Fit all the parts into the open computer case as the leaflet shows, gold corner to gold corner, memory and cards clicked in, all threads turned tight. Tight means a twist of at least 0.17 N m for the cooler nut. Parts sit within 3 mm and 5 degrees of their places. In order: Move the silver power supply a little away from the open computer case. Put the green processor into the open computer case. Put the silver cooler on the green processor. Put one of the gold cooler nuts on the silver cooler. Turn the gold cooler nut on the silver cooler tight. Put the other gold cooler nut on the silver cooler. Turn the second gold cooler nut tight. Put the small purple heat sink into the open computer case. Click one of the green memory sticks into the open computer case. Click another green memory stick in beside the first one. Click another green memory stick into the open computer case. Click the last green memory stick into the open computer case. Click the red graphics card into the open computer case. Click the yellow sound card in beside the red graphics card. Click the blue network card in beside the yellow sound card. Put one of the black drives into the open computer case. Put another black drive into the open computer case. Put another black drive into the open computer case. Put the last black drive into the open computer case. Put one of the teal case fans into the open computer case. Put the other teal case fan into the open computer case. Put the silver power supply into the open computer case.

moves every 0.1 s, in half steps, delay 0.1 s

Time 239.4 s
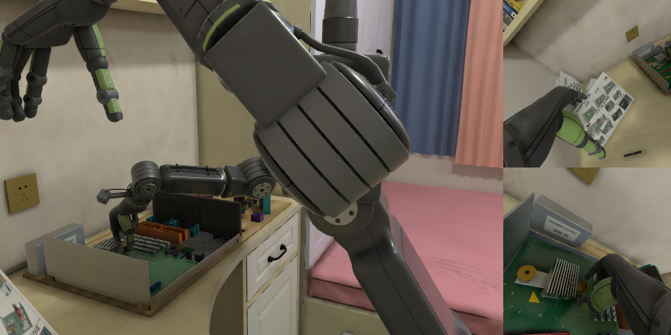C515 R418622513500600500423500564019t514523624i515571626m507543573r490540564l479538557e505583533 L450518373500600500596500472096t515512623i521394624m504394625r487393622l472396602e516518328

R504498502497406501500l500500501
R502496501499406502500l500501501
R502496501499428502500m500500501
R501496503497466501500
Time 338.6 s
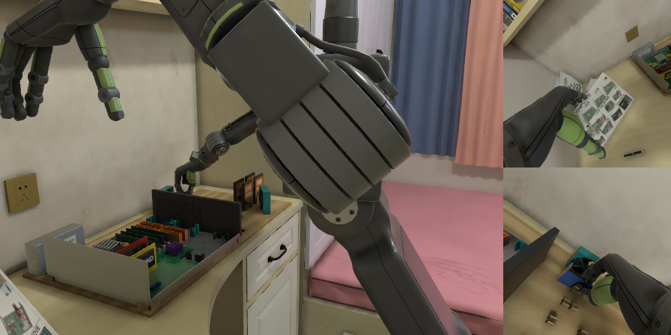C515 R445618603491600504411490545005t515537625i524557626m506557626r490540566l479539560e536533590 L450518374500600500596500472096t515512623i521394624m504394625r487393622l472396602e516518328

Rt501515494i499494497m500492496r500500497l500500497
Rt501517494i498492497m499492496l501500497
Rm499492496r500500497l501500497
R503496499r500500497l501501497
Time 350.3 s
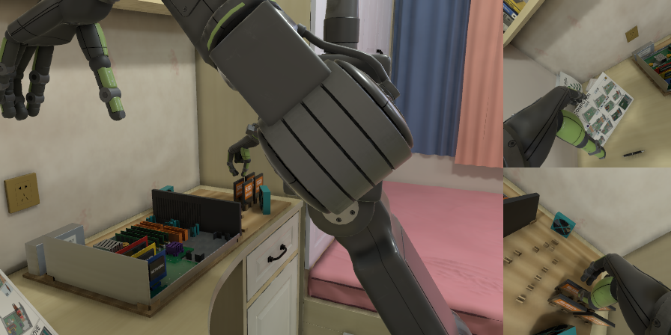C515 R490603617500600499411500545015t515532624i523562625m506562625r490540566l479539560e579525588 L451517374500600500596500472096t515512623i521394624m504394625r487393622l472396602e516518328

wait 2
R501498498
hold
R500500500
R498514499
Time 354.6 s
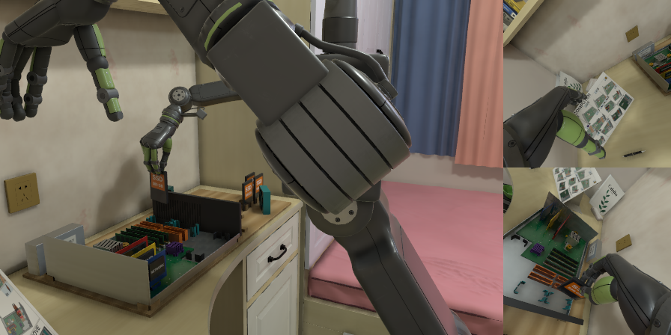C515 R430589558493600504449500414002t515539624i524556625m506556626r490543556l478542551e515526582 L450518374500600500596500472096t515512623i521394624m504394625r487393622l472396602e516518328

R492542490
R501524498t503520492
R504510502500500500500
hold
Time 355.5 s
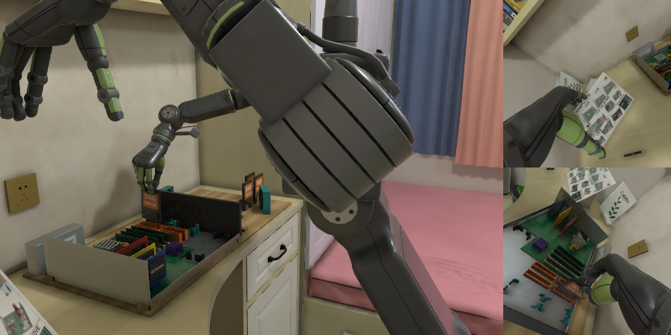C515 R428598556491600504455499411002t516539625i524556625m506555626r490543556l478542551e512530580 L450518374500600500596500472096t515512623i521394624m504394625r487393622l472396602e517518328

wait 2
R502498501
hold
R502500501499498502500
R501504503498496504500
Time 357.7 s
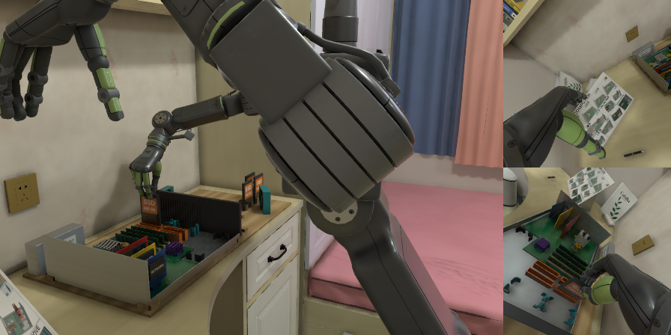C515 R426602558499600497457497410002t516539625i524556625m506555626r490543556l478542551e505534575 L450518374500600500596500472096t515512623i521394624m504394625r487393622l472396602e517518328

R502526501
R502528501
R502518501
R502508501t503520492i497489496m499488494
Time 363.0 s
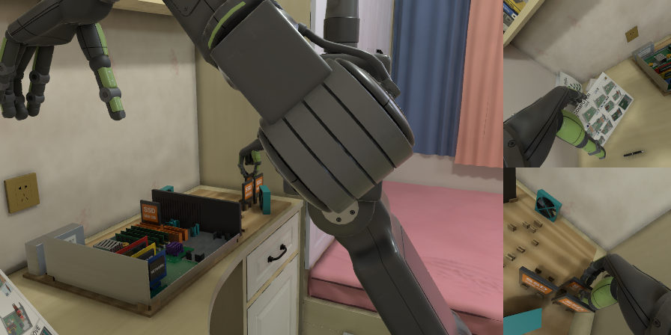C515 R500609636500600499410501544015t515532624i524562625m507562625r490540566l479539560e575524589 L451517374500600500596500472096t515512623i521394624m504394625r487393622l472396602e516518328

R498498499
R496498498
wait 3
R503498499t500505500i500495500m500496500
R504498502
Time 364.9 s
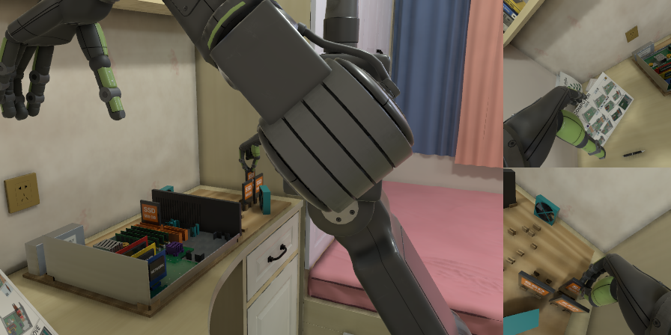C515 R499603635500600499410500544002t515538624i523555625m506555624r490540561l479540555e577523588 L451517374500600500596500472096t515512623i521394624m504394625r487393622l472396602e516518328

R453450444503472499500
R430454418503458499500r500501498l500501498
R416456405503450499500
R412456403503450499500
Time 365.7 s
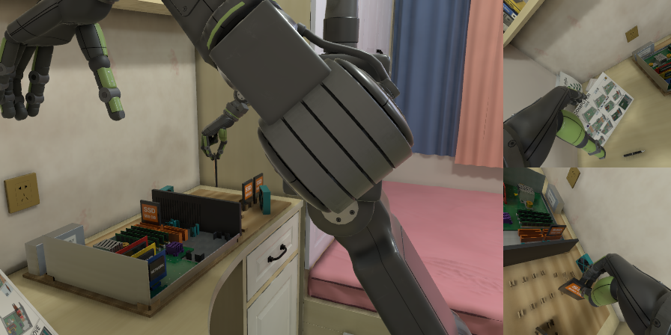C515 R469583600499600504402500481002t515538624i523555625m506555624r490542557l478542551e566523591 L451518374500600500596500472096t515512623i521394624m504394625r487393622l472396602e516518328

R415456402502450501500e413490502
R417462403502450501500e405494496
R416470400503448503500e397492491
R416484400503448503500e390494481 Le504496500
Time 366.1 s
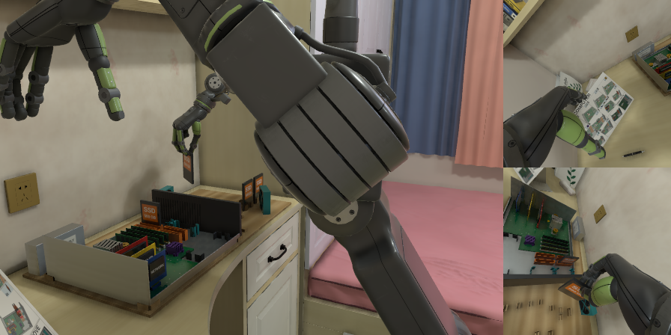C515 R450575579497600505417501445002t515538624i523555625m506555624r490542556l478542551e547521592 L450518374500600500596500472096t515512623i521394624m504394625r487393622l472396602e516518328

R416500400501448503500e383502471
R418518404501450503500e381512462
R430548418501456503500
R446576434501466503500
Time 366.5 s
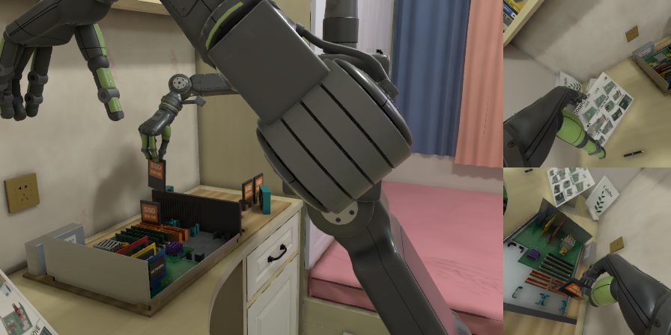C515 R429579555493600505447500415002t515538624i523555625m506555624r490542556l478542551e516523583 L450518374500600500596500472096t515512623i521394624m504394625r487393622l472396602e516518328

R471586463501480503500
R491580487501492503500
R502558501
R503534503e494510495
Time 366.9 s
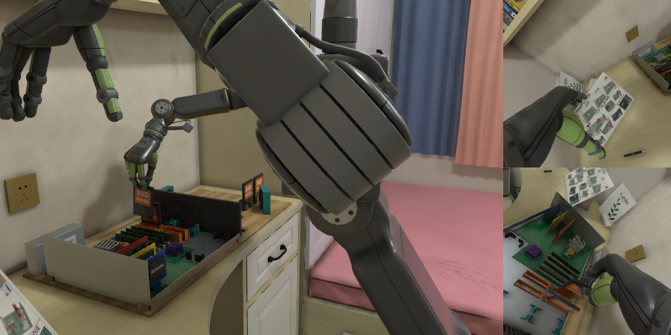C515 R425595550492600504456501410002t515538624i523555625m506555624r490542556l478542551e509531578 L450518373500600500596500472096t515512623i521394624m504394625r487393622l472396602e517518328

R502514501e495500498
Re498502499
hold
hold
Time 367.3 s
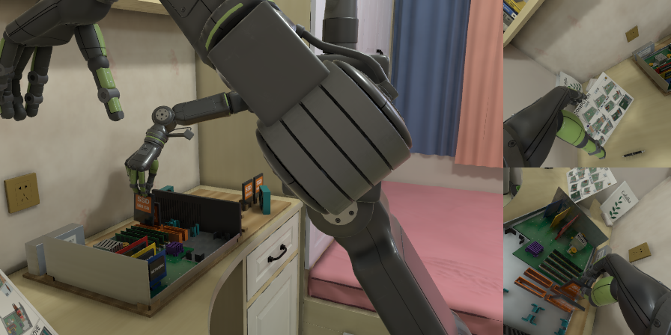C515 R425598550492600504456500410002t515538624i523555625m506555624r490542556l478542551e508533578 L450518374500600500596500472096t515512623i521394624m504394625r487393622l472396602e516518328

hold
hold
R504498502
R505498502
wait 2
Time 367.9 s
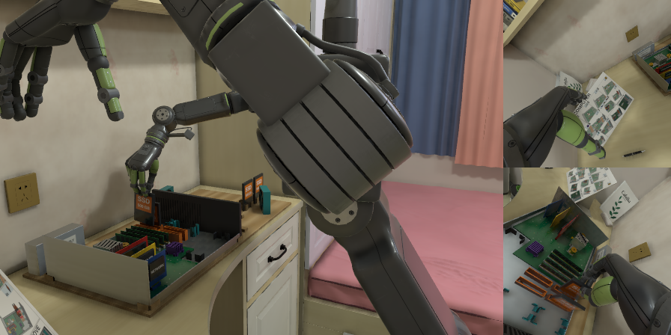C515 R425598550492600504455500410002t515538624i523555625m506555624r490542556l478542551e509533578 L450518374500600500596500472096t515512623i521394624m504394625r487393622l472396602e516518328

hold
R503502499497500501500
R503506499496502500500
R502508501
R502508501
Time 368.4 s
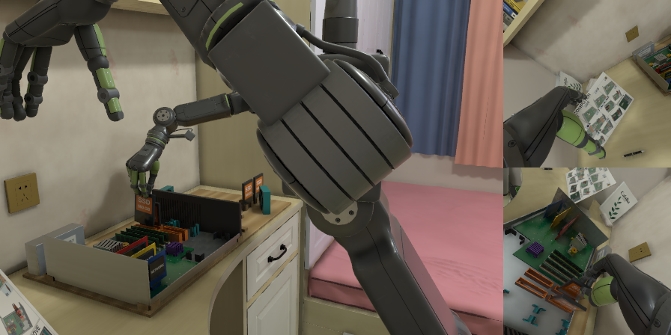C515 R425600550492600503455499411002t515538624i523555625m506555624r490542556l478542551e509534578 L450518374500600500596500472096t515512623i521394624m504394625r487393622l472396602e516518328

R503508499
R503506499
hold
R502500501499500497500
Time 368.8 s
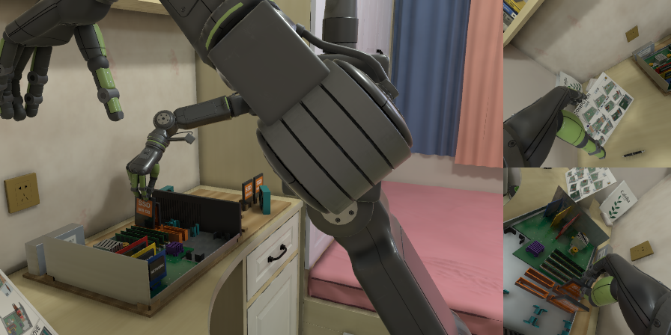C515 R425602550492600503455499411002t515538624i523555625m506555624r490542556l478542551e509535578 L450518374500600500596500472096t515512623i521394624m504394625r487393622l472396602e516518328

R498500504497500492500
R494500504495500491500
R491502505495500491500
R493504506496500489500
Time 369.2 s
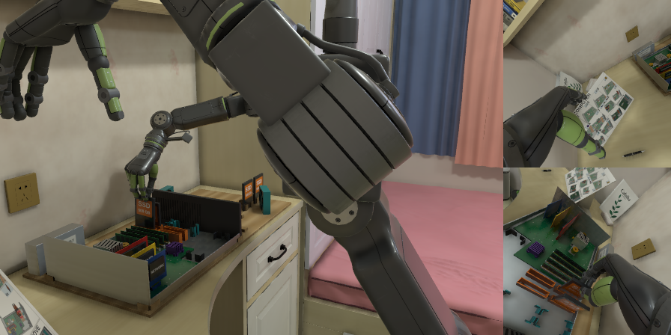C515 R424602550497600500455499411002t515538624i523555625m506555624r490542556l478542551e505536574 L450518374500600500596500472096t515512623i521394624m504394625r487393622l472396602e516518328

R497502503496500494500t501518493i498490496m500493497
hold
hold
hold
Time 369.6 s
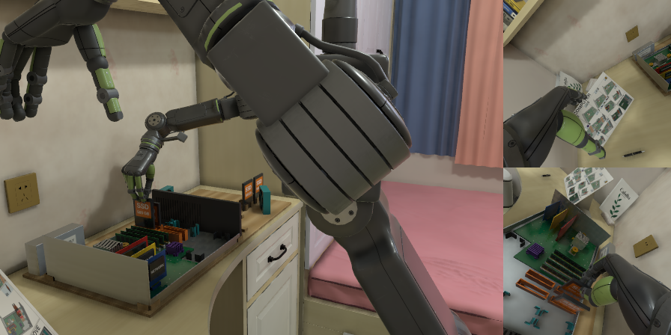C515 R423603551501600498455499411002t515538624i524555625m507556625r490542556l478542551e503537572 L450518374500600500596500472096t515512623i521394624m504394625r487393622l472396602e516518328

R504512502
R502526501
R502526501
R502518501
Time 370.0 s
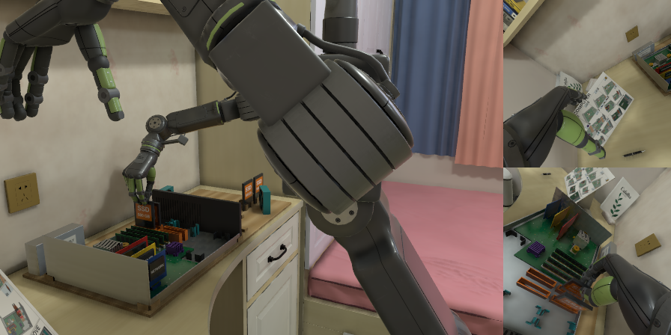C515 R423607551501600498454499411002t515538624i524555625m507556625r490542556l478542551e502539571 L450518374500600500596500472096t515512623i521394624m504394625r487393622l472396602e516518328

hold
hold
R504500502
hold
hold
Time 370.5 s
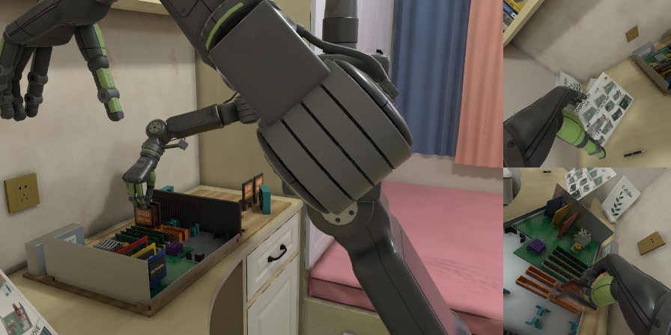C515 R423608551501600498454499411003t515538624i524555625m507556625r490542556l478542551e502540571 L450518374500600500596500472096t515512623i521394624m504394625r487393622l472396602e516518328

hold
Rt501509497i499495498m499496498
Rt501500500i500499500m500499500
Rt500498500i500502500m500502500
Rt500498500i500503500m500503500
hold
Rm500501500
R504482502500502500500i500501500m500501500r500499502l500499501
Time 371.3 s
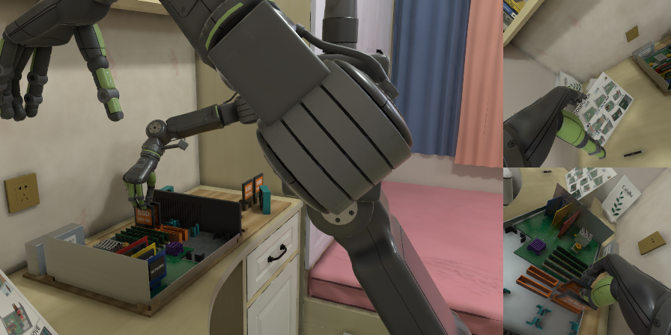C515 R423609551501600498455499411007t515536624i524558625m507558625r490542556l478542551e502540571 L450518374500600500596500472096t515512623i521394624m504394625r487393622l472396602e516518328

R508458506500504500500t500499500i500501500r500497503l501497503
R530450527500516500500i500501500r500498506l500498505e545462542
R567462557500538500500i500501500r500499504l500499503
R592476577500554500500r500500503l500500502
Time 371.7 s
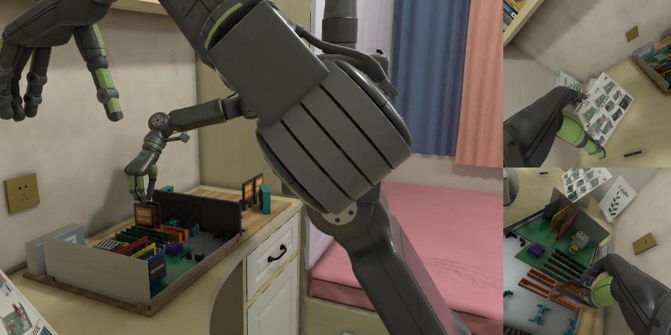C515 R428601555501600499446499416009t515535624i524559625m507559625r490540561l478539555e513533581 L450518373500600500596500472096t515512623i521394624m504394625r487393622l472396602e517518328

R603484584500560500500r500500502l501500502
R602488581500560500500r500500502
R600496580500560500500r500500502
R600500580500560500500r500500502l500500502
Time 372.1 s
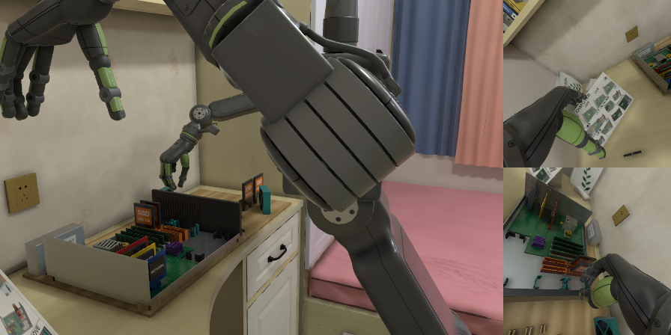C515 R447598571500600499418500443010t515535624i524559625m507559625r490540563l479539557e536529590 L451517374500600500596500472096t515512623i521394624m504394625r487393622l472396602e517518328

R600504580500558500500r500500502
R599506582500558500500l500500502
R601506583499560497500
R600506580499560497500
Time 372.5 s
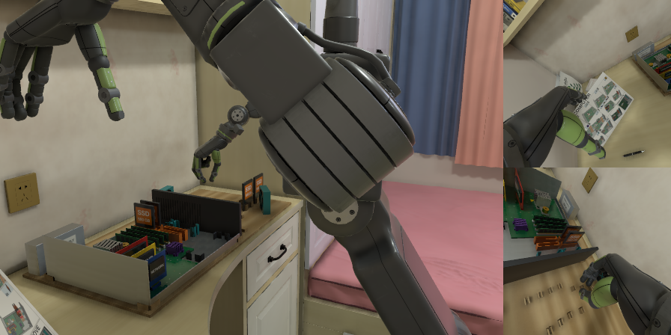C515 R472599591500600499400499491010t515535624i524559625m507559625r490540566l478539559e568524590 L451518374500600500596500472096t515512623i521394624m504394625r487393622l472396602e516518328

R596506579500558500500e581490477
R584506571500552500500e567496478 Le494506499
R570506558499544497500
R551504543501532498500
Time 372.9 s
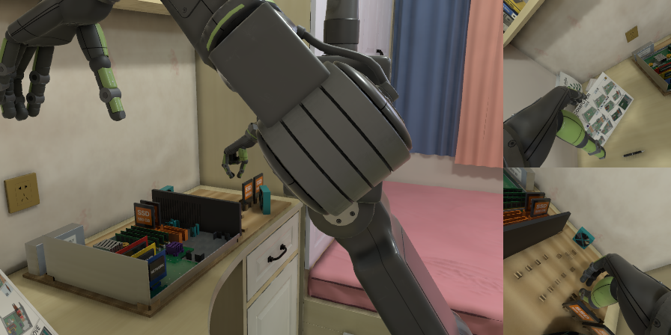C515 R490601606500600499404500528010t515535624i524559625m507559625r490540566l478539560e581523587 L451518374500600500596500472096t515512623i521394624m504394625r487393622l472396602e516519328

R532510526500520500500
R514508513500510500500
R504504506
hold
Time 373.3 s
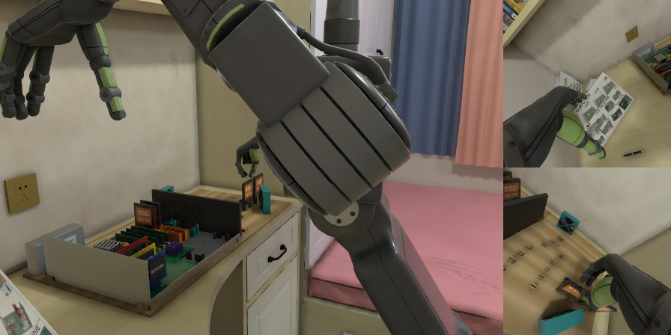C515 R498602613500600499411500545010t515535624i524559625m507559625r490540566l478539560e586522585 L451517374500600500596500472096t515512623i521394624m504394625r487393622l472396602e516518328

hold
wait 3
R496500498
hold
hold
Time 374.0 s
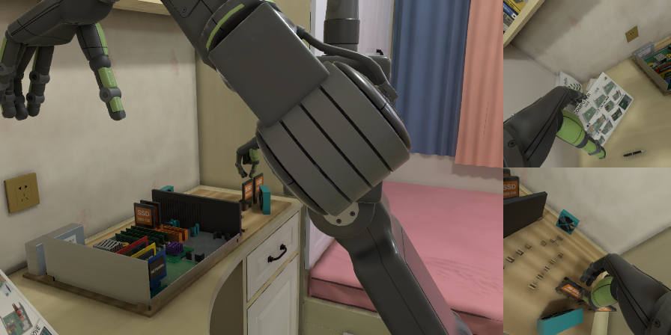C515 R498603613500600499410500545010t515535624i524559625m507559625r490540566l478539560e585522585 L451517374500600500596500472096t515512623i521394624m504394625r487393622l472396602e516518328

hold
R498516499t500497500i500502500m500503500
R498532499
R498530499i500502500
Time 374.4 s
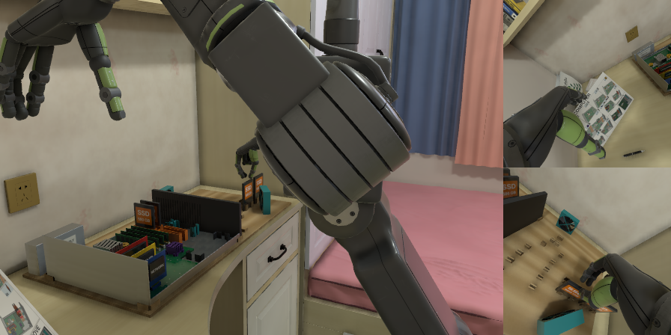C515 R497604613500600499411500545011t515534624i524560625m507560625r490540566l478539560e585522585 L451517374500600500596500472096t515512623i521394624m504394625r487393622l472396602e516518328

R500520500
hold
R500502500
hold
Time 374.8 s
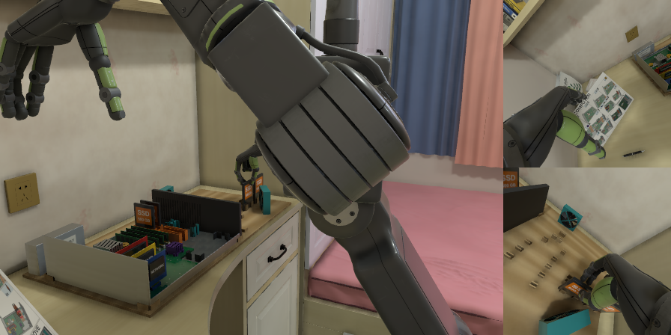C515 R497609613500600499410500545015t515532624i524562625m507562625r490540566l478539560e582523586 L451517374500600500596500472096t515512623i521394624m504394625r487393622l472396602e516518328

hold
Rt500504500i500496500m500496500
hold
Ri500495500m500496500
Rt500503500i500495500m500496500
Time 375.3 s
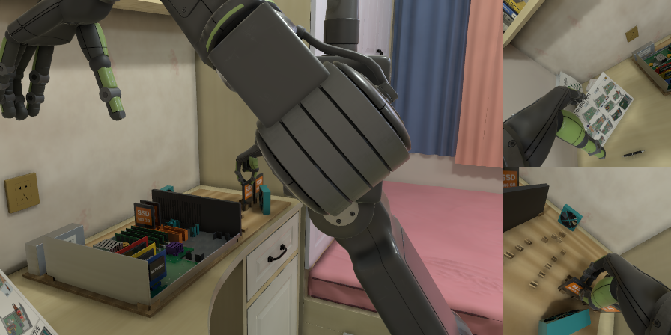C515 R497609613500600499410500545008t515535624i524558625m507559625r490540566l478539560e582523586 L451517374500600500596500472096t515512623i521394624m504394625r487393622l472396602e516518328

Ri500495500m500496500
Rt500503500m500496500
Rt500498500i500501500
Rt501507498i499496499m499498499l501500499
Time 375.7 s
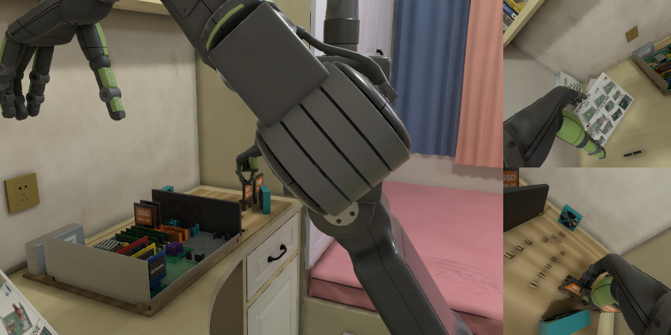C515 R497609613500600499410500545005t515535624i524555626m507555625r490540566l478539560e582523586 L451517374500600500596500472096t515512623i521394624m504394625r487393622l472396602e516518328

Rt502515495i498493497m499495497r500500497l501500497
Rt503521492i498490496m499493496
Rm499492496r500500497
R498496499t502519493i498490496r500500497l501500497
R498492499
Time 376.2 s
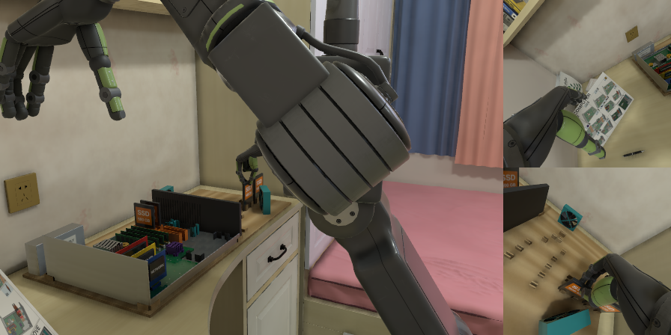C515 R497609613500600499410500545002t515538624i524554625m506555625r490540563l479539557e582523586 L451517374500600500596500472096t515512623i521394624m504394625r487393622l472396602e516518328

R501476498r500500497
R501458498m500491496r500500497l500500498
R493448490500494500500
R482446477501484498500
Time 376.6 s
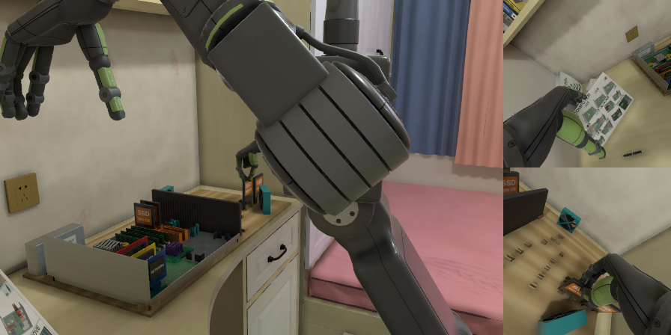C515 R497603613500600499410500544002t515538624i524554625m506555625r490540559l479539554e585522585 L451517374500600500596500472096t515512623i521394624m504394625r487393622l472396602e516518328

R461446450501466498500r500501498l500501499
R441446423503448499500
R429446409504438500500
R427444403504436500500r499501499l500501499
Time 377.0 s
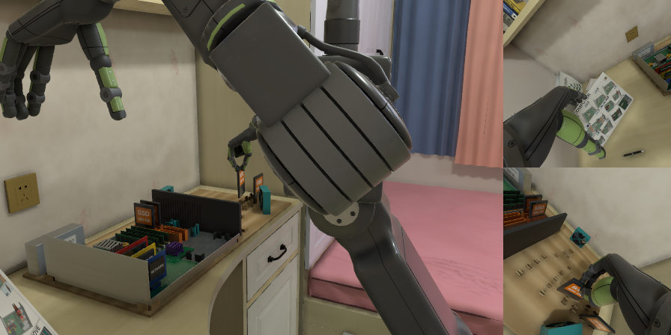C515 R488592600501600501401500515002t515538624i524554625m506555625r491540557l479540552e581522587 L451517374500600500596500472096t515512623i521394624m504394625r487393622l472396602e516518328

R429444404504436500500
R429446404504436502500
R427452403504434502500r500502499l500501499e414500520
R428462402504434502500e403494515 Le504498502
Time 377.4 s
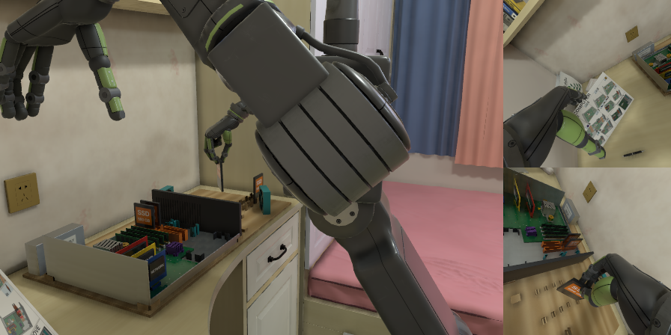C515 R474581581499600504404500472002t515538624i524554625m506555625r490541557l478541551e571523590 L451518374500600500596500472096t515512623i521394624m504394625r487393622l472396602e516518328

R426484401503434503500e392496510
R427512403503434503500e385504501
R438546415501440503500e390512492
R448572430501452503500e404524485
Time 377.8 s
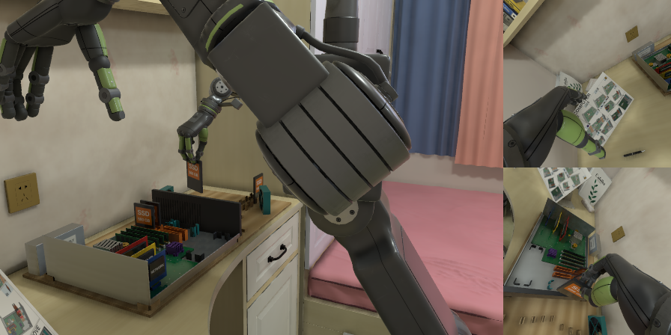C515 R455579557494600505434500425002t515538624i524554625m506555625r490543556l478542551e541524591 L450518374500600500596500472096t515512623i521394624m504394625r487393622l472396602e516519328

R462578448501464503500 Le504496500
R477568463501474503500
R490548482
R500530496499496502500
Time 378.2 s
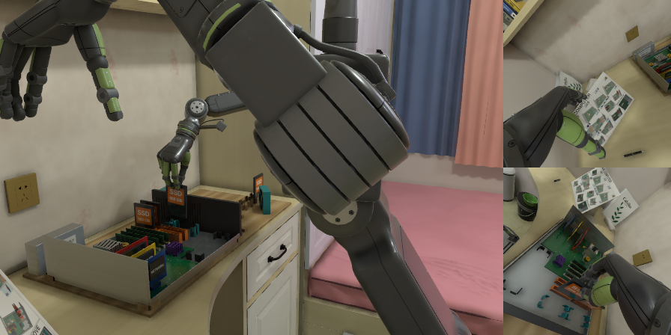C515 R447595546492600504455500411002t515538624i524554625m506555625r490543556l478542551e528530588 L450518374500600500596500472096t515512623i521394624m504394625r487393622l472396602e516518328

R504514502
hold
hold
hold
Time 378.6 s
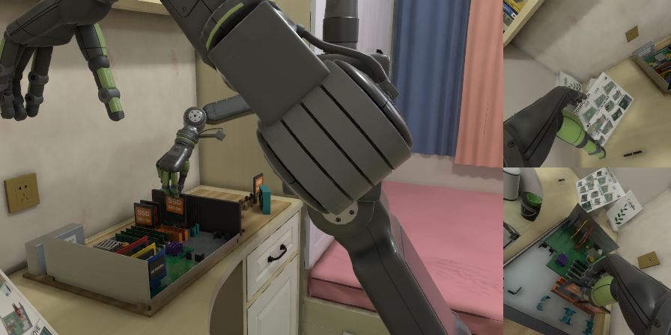C515 R447598546492600504456500410002t515538624i524554625m506555625r490543556l478542551e528531588 L450518374500600500596500472096t515512623i521394624m504394625r487393622l472396602e516518328

hold
hold
hold
R504496502
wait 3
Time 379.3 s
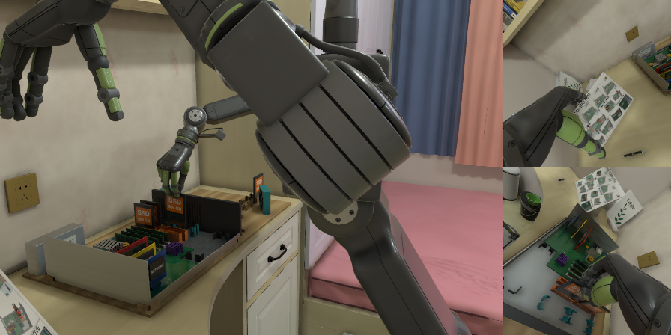C515 R448598547492600504456500410002t515538624i524554625m506555625r490543556l478542551e529531588 L450518374500600500596500472096t515512623i521394624m504394625r487393622l472396602e516518328

R503504499498504504500
R503510499496506505500
R504510500
R502506501
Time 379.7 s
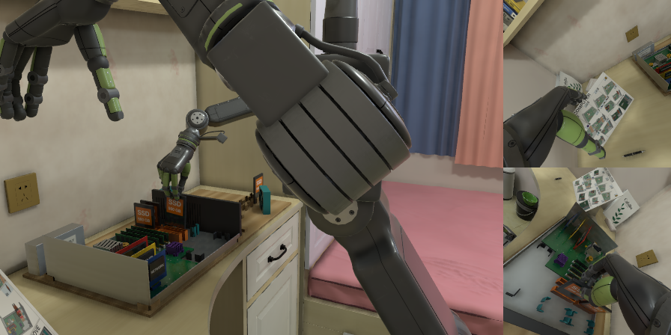C515 R448600546490599502453497412002t515538624i524554625m506555625r490543556l478542551e530531588 L450518374500600500596500472096t515512623i521394624m504394625r487393622l472396602e516518328

R503506499499500502500
R503506499
R502504501498500499500
R502500501497500497500
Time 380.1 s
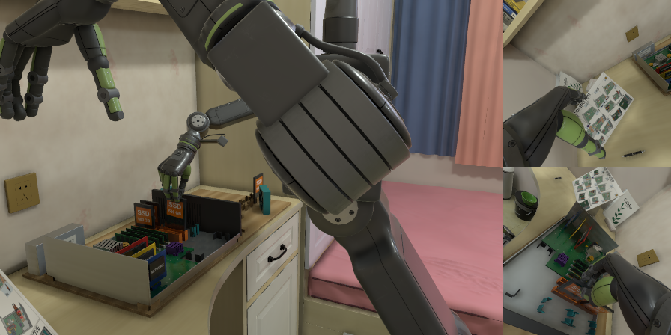C515 R448602546490599501453496412002t515538624i524554625m506555625r490543556l478542551e530532588 L450518374500600500596500472096t515512623i521394624m504394625r487393622l472396602e516518328

R499500502497500492500
R494500504495500491500t502518493i497489496m500490495
R491502505495500491500
R493504506496500489500
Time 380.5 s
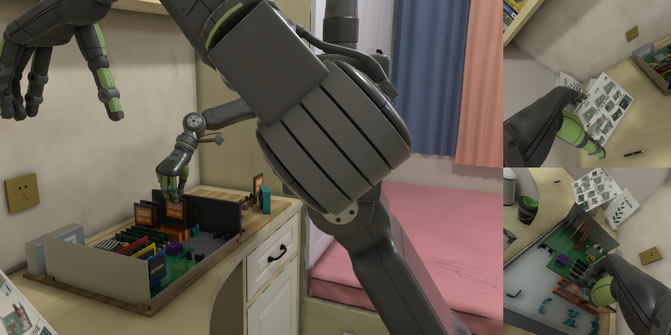C515 R447602547495600498453496412002t515538624i524554625m507555625r490543556l478542551e528533587 L450518374500600500596500472096t515512623i521394624m504394625r487393622l472396602e516518328

R497502503
hold
hold
R502512501
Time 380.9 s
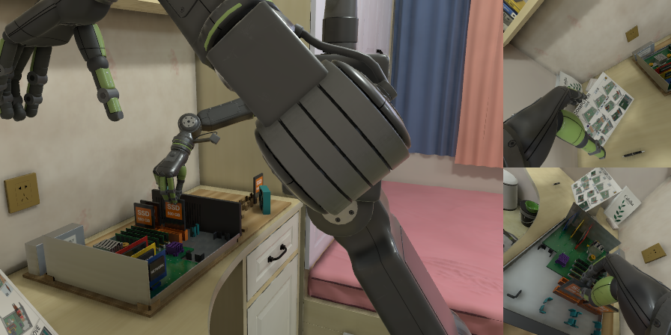C515 R446603547499600497453497412002t515538624i524554626m508555625r490543556l478542551e525534586 L450518374500600500596500472096t515512623i521394624m504394625r487393622l472396602e516518328

R502526501
R503526499
R502518501
hold
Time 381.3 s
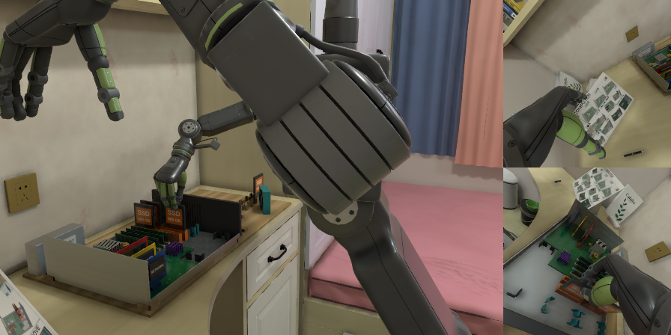C515 R446608547499600497453497412002t515538624i524554626m508555625r490543556l478542551e524536585 L450518374500600500596500472096t515512623i521394624m504394625r487393622l472396602e516518328

R502500501
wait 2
Rt501514495i498492496m498493496
Rt500505499i499497499m499498499
Rt500499500i500501500m500501500
Rt500497500i500503500m501503500
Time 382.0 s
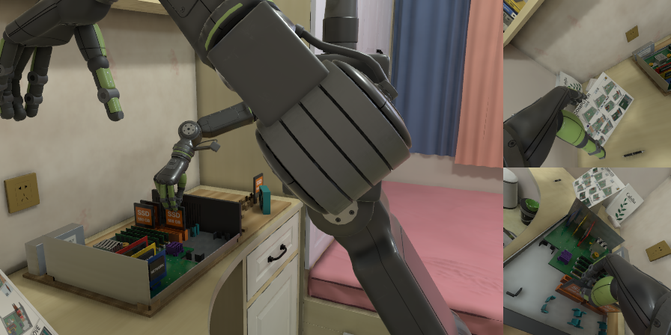C515 R446608547499600497453497412004t514536624i524555626m507555625r490543556l478542551e524537585 L450518374500600500596500472096t515512623i521394624m504394625r487393622l472396602e516518328

Rt500497500i500503500m501503500
hold
Rt501500500i500504500m500503500r500499502l500499501
Ri500503500m499502500r500499504l500498504
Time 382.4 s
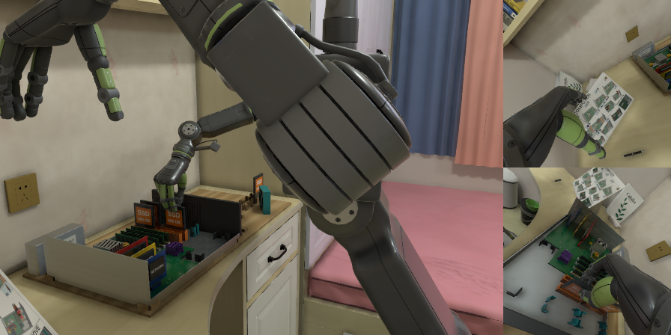C515 R446609547499600497453497412009t514534624i524557626m508558625r490543556l478542551e524537585 L450518374500600500596500472096t515512623i521394624m504394625r487393622l472396602e516518328

R502494501i500502500m499501500l501497504
R504472502r500499506l501499505
R510450511500506500500
R534454546500524500500r500500503l500500502e559466525
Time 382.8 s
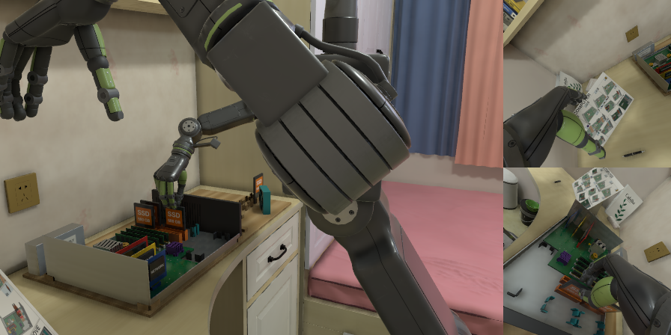C515 R446605548499600497453497412011t515534624i524560626m507560625r490541562l479539556e524536586 L450518374500600500596500472096t515512623i521394624m504394625r487393622l472396602e516518328

R560470580500540500500r500500502l500500502
R573482597500550500500r500500502
R574488599500552500500l500500502
R574494599499552497500
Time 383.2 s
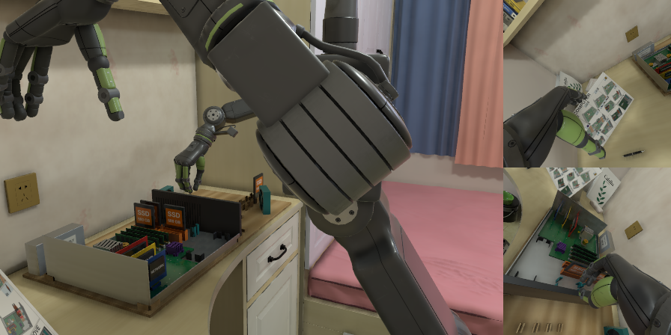C515 R459599565498600498428497431010t515534624i524560626m507560625r490541565l478539558e543529591 L451518374500600500596500472096t515512623i521394624m504394625r487393622l472396602e516518328

R572498598499552497500r500499501l501500501
R572502598501552498500
R572504598501552498500
R572504598501552498500
